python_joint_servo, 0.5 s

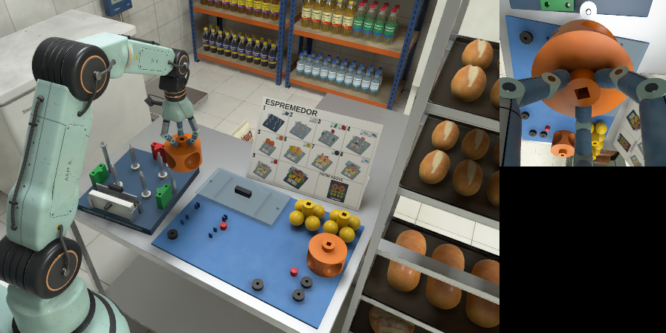R joints -7 21 90 -2 61 28, 506 64 279, 0 -1 -100, 94 -34 0, 29, tips 0 -23 145, 19 10 145, -20 12 145. Torso joints 273. Base. Camera -236 -592 1022, 65 37 -66, 50 -87 1
arm.servo_j([-0.129, 0.375, 1.568, -0.028, 1.063, 0.485])
arm.gripper.move(0.029)
arm.move_thumb(0.000, -0.023, 0.145)
arm.move_index(0.019, 0.010, 0.145)
arm.move_middle(-0.020, 0.012, 0.145)
torso.move(0.273)
base.move(0.000, 0.000, 0.000)

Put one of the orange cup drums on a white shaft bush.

arm.servo_j([-0.326, 0.523, 1.327, -0.049, 1.160, 0.860])
arm.gripper.move(0.014)
arm.move_thumb(0.000, -0.001, 0.135)
arm.move_index(-0.007, -0.005, 0.128)
arm.move_middle(0.005, -0.003, 0.129)
